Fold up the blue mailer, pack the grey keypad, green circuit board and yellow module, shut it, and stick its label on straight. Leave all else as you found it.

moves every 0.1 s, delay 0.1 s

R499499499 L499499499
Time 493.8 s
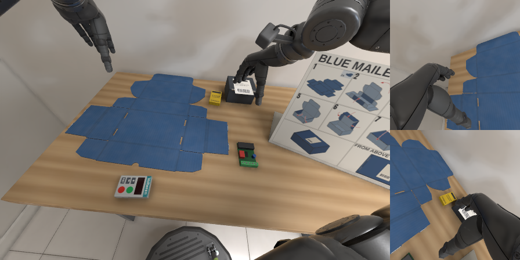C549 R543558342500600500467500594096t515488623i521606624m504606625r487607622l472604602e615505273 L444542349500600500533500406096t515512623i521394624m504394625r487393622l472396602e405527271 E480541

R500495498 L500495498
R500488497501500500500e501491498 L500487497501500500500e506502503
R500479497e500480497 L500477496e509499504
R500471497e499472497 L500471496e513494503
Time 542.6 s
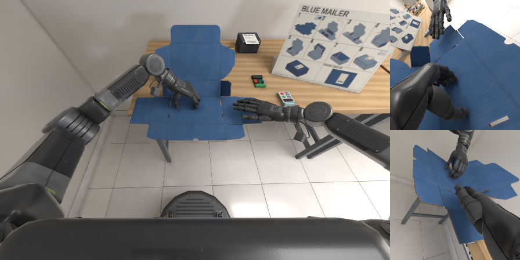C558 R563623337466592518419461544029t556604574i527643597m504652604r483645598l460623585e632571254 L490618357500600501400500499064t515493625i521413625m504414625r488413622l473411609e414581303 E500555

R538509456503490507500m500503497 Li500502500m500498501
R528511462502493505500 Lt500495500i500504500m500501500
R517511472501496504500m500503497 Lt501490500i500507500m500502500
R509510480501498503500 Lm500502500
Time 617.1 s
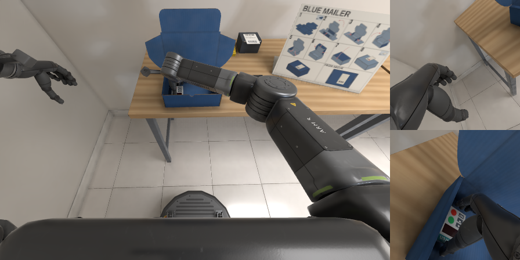C558 R478617379500600500496500600096t515491624i521603625m504603625r487604622l472602603e548564314 L388584343500600500500500400073t515497624i521409626m504409625r488409622l473408608e364551246 E500555

R501499499
R502500499
hold
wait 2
R501480499
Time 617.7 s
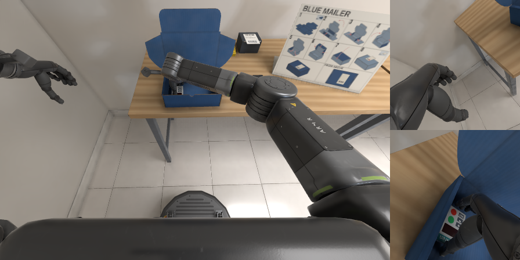C558 R478617379500600500496500600096t515491624i521603625m504603625r487604622l472602603e549564314 L388584343500600500500500400073t515497624i521409626m504409625r488409622l473408608e364551246 E500555

R501461498
R501441496
R502438493t500499500i500501500
R507453492e507475503
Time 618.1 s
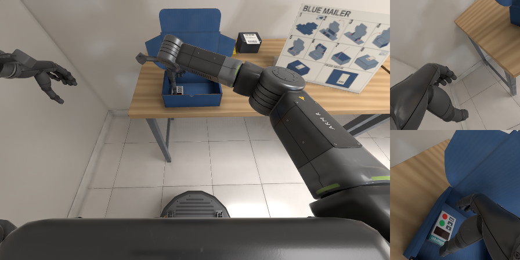C558 R478602378500600500496500600096t515491624i521603625m504603625r488604622l472602603e550559315 L388584343500600500500500400073t515497624i521409626m504409625r488409622l473408608e364551245 E500555

R515476491t500499500m500501500r500501500l500501499
R531493491
R547498492t500499500i500502499m500502500r500502500
R564499493
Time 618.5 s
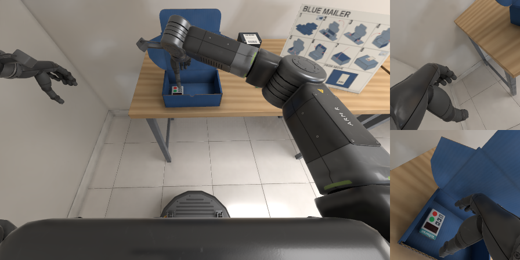C558 R487593375500600500496500600096t515490624i521602625m504604625r487605622l473600604e557553316 L388584343500600500500500400073t515497624i521409626m504409625r488409622l473408608e364551246 E500555

R573499493t500499500i500503499l499504498e567503488
R579499494500501500500t500499500m500501500e569502482
R580498495i501505499m500501500r500501500e566500477
R575499498e557501475
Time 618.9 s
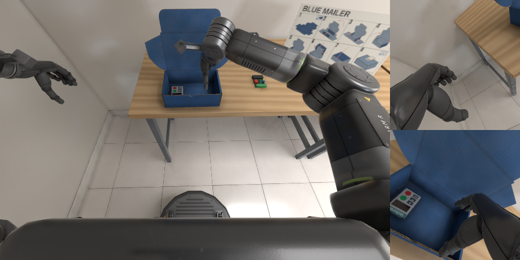C558 R515593373500600501497499600096t515488623i521603625m504606625r487606622l472603603e582555312 L388584343500600500500500400073t515497624i521409626m504409625r488409622l473408608e364551246 E500555

R571499501e549500474
R571500507i500501500e543500473
R572499512e537499474
R576499518e531499476
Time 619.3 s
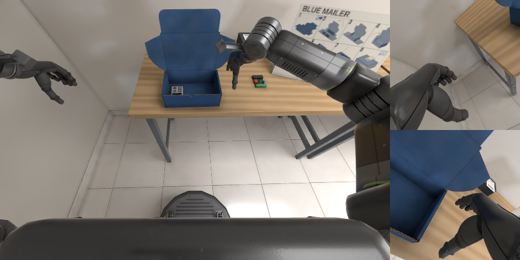C558 R543593375500600500497500600096t515488623i521606624m504606625r487607622l472604602e603555301 L388584343500600500500500400073t515497624i521409626m504409625r488409622l473408608e364551246 E500555

R574499521500501500500e524499480
R570498525e516498485
R564499527
R552498528
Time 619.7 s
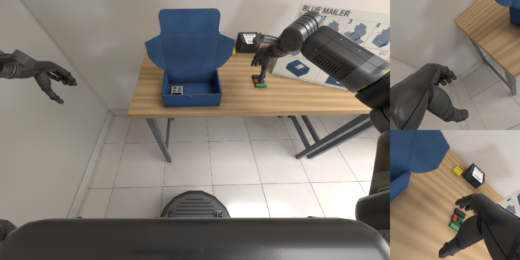C558 R571593384500600500497500600096t515488623i521606624m504606625r487607622l472604602e613554293 L388584343500600500500500400073t515497624i521409626m504409625r488409622l473408608e363551246 E500555

R539501527
R522508527
R509517526
R501530525
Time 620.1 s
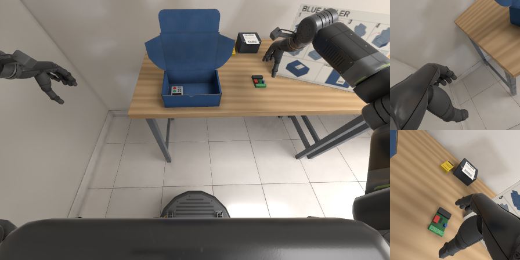C558 R584595395500600500497500600096t515488623i521606624m504606625r487607622l472604602e610555296 L388584343500600500500500400073t515497624i521409626m504409625r488409622l473408608e363551246 E500555

R500536522
R500527513
R500512505
hold
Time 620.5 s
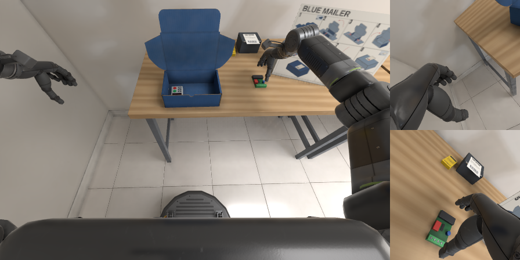C558 R584606402500600500497500600096t515488623i521606624m504606625r487607622l472604602e602559301 L388584343500600500500500400073t515497624i521409626m504409625r488409622l473408608e364551245 E500555

hold
hold
R501511499500501500500
R501522498500502500500
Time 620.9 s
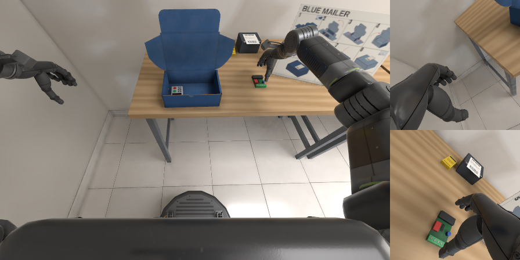C558 R584606403500600500498500600096t515488623i521606624m504606625r487607622l472604602e601560302 L388584343500600500500500400073t515497624i521409626m504409625r488409622l473408608e363551245 E500555

R501525498500502500500
R501518498
R500514499
R500510499e499501501
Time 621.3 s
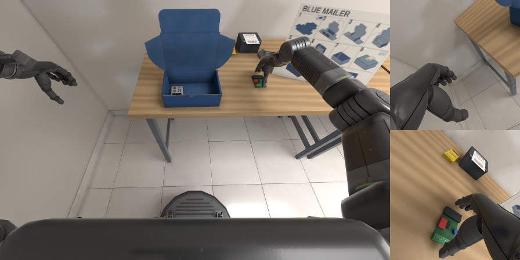C558 R584615402500600500500500600096t515488623i521606624m504606625r487607622l472604602e601563301 L388584343500600500500500400073t515497624i521409626m504409625r488409622l473408608e363551245 E500555

R500506499
R501501499
hold
Rt500507501i500497501m500497500r500497500l500498501
Rt500509501i500495501m500495500r500495500l500497502
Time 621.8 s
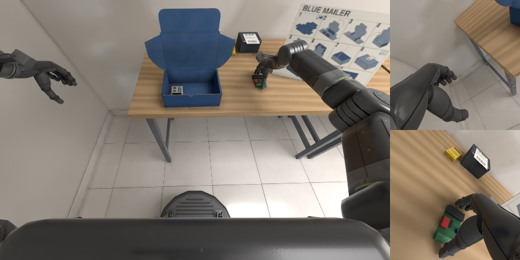C558 R584618402500600500500500600096t515489623i521606624m504606625r487607622l472604602e601564301 L388584343500600500500500400073t515497624i521409626m504409625r488409622l473408608e363551245 E500555

Ri500494501m500495500r500495500
Rt500506500i500494500m500495500r500495500
Rt500506500i500495500m500495500r500495500l500497502
Rt500506500i500495500m500495500r500495500l500497502
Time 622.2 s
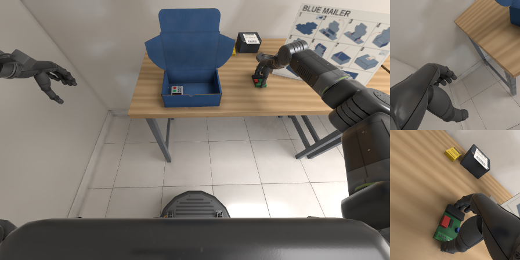C558 R584618402500600500500500600085t515499624i521598625m504599625r487600622l472601604e601564301 L388584343500600500500500400073t515497624i521409626m504409625r488409622l473408608e363551245 E500555

Rt500501500i500499500m500495500r500495500
Rt500506501i500498501m500499500r500494500l500495502
Rt500513501i500495501m500499500r500499500l500495502
Rt500519500i500492501m500498500r500499500
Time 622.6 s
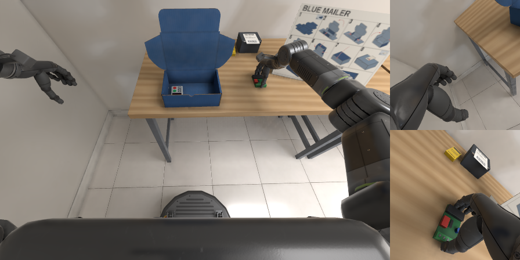C558 R584618402500600500500500600082t515499624i521596626m504597625r487595621l473594608e601564301 L388584343500600500500500400073t515497624i521409626m504409625r488409622l473408608e363551245 E500555

Rt500519500m500497500
Rt500517500i500491501m500496500
Rt499516500r500497501
hold
hold
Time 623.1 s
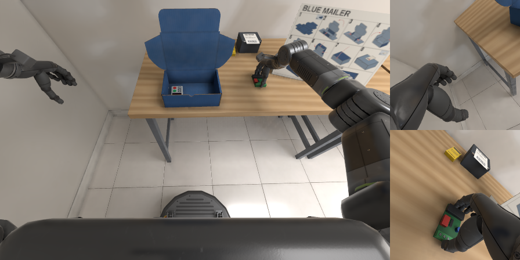C558 R584618402500600500500500600080t515502624i521597625m504598625r487597621l473590609e601564301 L388584343500600500500500400073t515497624i521409626m504409625r488409622l473408608e363551245 E500555

hold
R501497499
R501492499
R500475499
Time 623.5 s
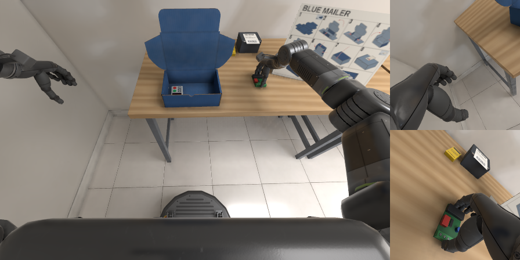C558 R584617402500600500500500600080t515502624i521597625m504598625r487597622l473590609e601564301 L388584343500600500500500400073t515497624i521409626m504409625r488409622l473408608e363551245 E500555

R500460498
R496454495
R490459490
R476465480
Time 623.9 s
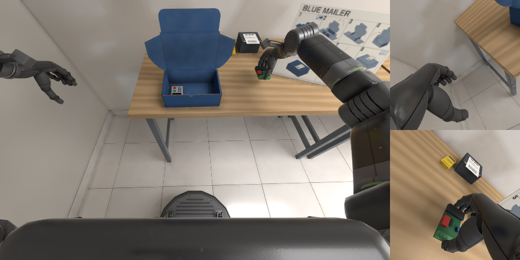C558 R583603401500600501500499600080t515502624i521597625m504598625r487597622l473591609e603559301 L388584343500600500500500400073t515497624i521409626m504409625r488409622l473408608e363551245 E500555

R463470469
R448474460500499500500e513489491
R439477456
R432481458499499500500
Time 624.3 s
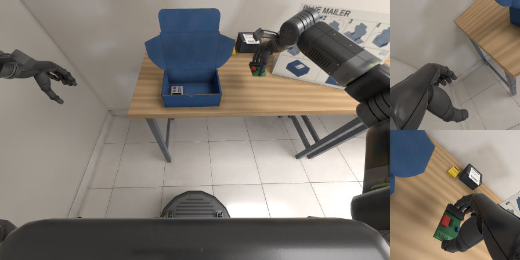C558 R567592389500600501499499600080t515502624i521597625m504598625r487597622l473591609e608554297 L388584343500600500500500400073t515497624i521409626m504409625r488409622l473408608e363551245 E500555

R430486464
R430491475499499501500i499490501r501498500e473495520
R433496485e466495523
R432500493e458497525
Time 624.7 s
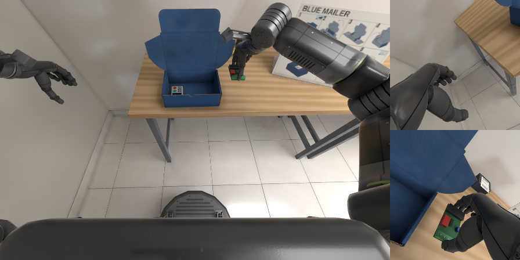C558 R540587377500600501499499600080t515502624i521597625m504598625r488597622l473591609e603552301 L388584343500600500500500400073t515497624i521409626m504409625r488409622l473408608e364551246 E500555

R429503496500498500500e451500525
R427504498e444500524
R430504498e443500520
R439504498e448500514
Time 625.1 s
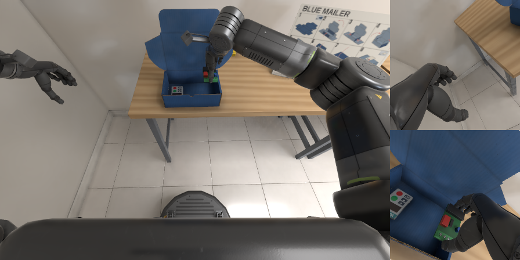C558 R512589376500600500497500600080t515502624i521597625m504598625r488597622l473591609e585551311 L388584343500600500500500400073t515497624i521409626m504409625r488409622l473408608e364551245 E500555

R449503498500499501500e454500510
R471501498
R490500498
hold
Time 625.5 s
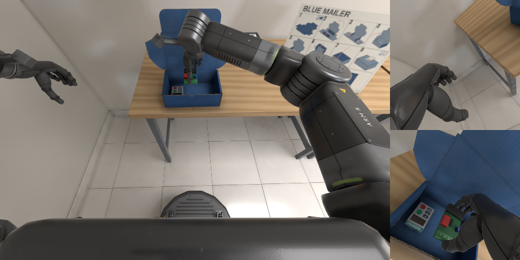C558 R495590375500600500496500600080t515502624i521597625m504598625r488597622l473591608e568551315 L388584343500600500500500400073t515497624i521409626m504409625r488409622l473408608e364551245 E500555

hold
hold
R500515507
R499532513
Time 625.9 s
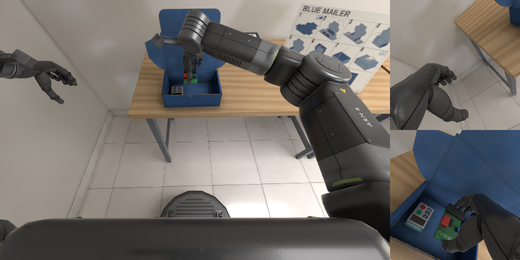C558 R495590376500600500496500600080t515502624i521597625m504598625r488597622l473591608e567552315 L388584343500600500500500400073t515497624i521409626m504409625r488409622l473408608e364551246 E500555

R500545512
R501546506
R502540501e497518498
R501532499
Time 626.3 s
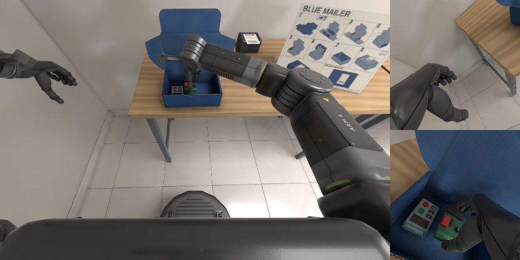C558 R495608380500600500496500600080t515502624i521597625m504598625r488597622l473591608e565560315 L388584343500600500500500400073t515497624i521409626m504409625r488409622l473408608e364551245 E500555

R501522499
R501517499t499512500i500493501r500498500
R501509499t500504500i500498500m500499500r500499500l500501500
Rt500499500i500501500m500501500r500501500
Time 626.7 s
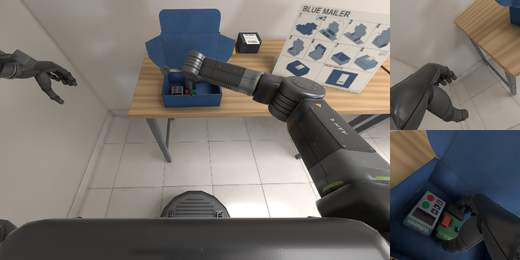C558 R495617380500600500496500600081t515501624i521597625m504598625r488597621l473591608e565565314 L388584343500600500500500400073t515497624i521409626m504409625r488409622l473408608e364551245 E500555

Ri500502500m500502500r500502500
Rt500499500i500502500m500502500r500502500l500502499
Rt500498500i500502500m500503500r500503500l500503499
Rt500493500i500505500m500505500r500505500l500506497
Rt500491500m500505500r500505500l499509496
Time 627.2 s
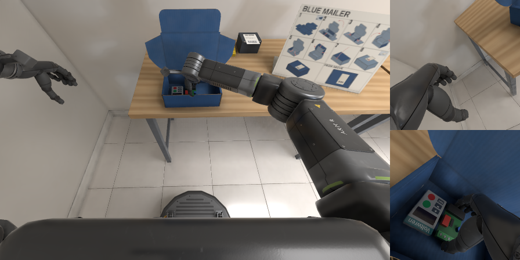C558 R495617380500600500496500600086t515499624i521600625m504600625r488600621l473594607e565565314 L388584343500600500500500400073t515497624i521409626m504409625r488409622l473408608e364551246 E500555

Ri500501500m500502500r500502500
Rm500499500
hold
hold
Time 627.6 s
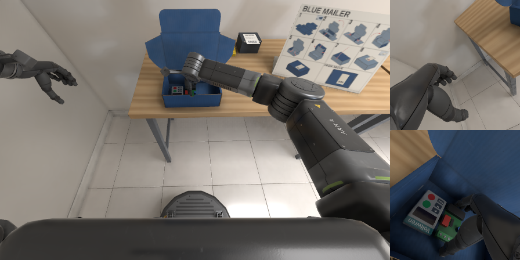C558 R495617380500600500496500600096t515490624i521601626m504604625r488604621l472602604e565565314 L388584343500600500500500400073t515497624i521409626m504409625r488409622l473408608e364551246 E500555

hold
hold
R501481499
R501461498
R501443496e502471505
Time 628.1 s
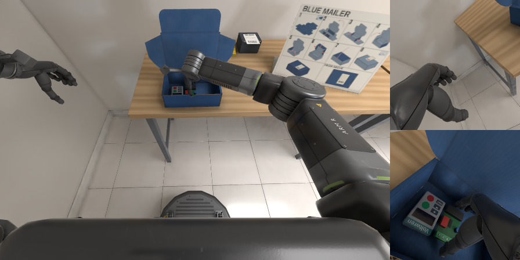C558 R495613380500600500496500600096t515490624i521600626m504603625r488604621l472602603e565564314 L388584343500600500500500400073t515497624i521409626m504409625r488409622l473408608e364551245 E500555

R502439493e502468504
R506448491500500499500e506473502
R513462489500501499500i500504499m500501500r500501500e513481499
R529476487500501498500
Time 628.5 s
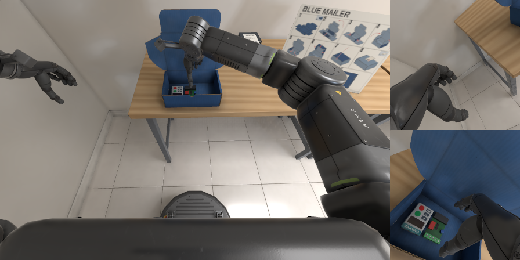C558 R496592378500600501496499600096t515490624i521600626m504603625r488604621l472602603e567553315 L388584343500600500500500400073t515497624i521409626m504409625r488409622l473408608e364550246 E500555

R545479486500502498500t500499500r500501500l500501499
R561484485499502497500m500501500
R571486484499502497500i500501499m500501500r500501500e557493481
R578487484499502496500e558493476
